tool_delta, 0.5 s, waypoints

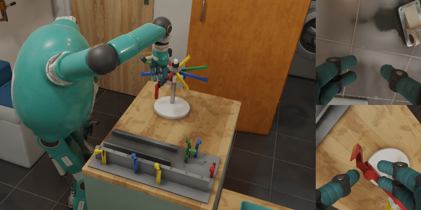R 40 690 1144, 2 100 9, -45 -7 89, 22, tips 0 -20 145, 12 19 147, -12 19 146. L -398 1457 1661, -6 100 -8, -17 -8 -98, 30, tips 0 24 146, 12 -23 147, -12 -23 147. Base. Camera 1829, 3 58 81, 100 -5 0

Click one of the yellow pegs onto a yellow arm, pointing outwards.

R527446469498500477498t500501500i500498499m500499500 L500500500500500500501t500500500i500500500m500500500
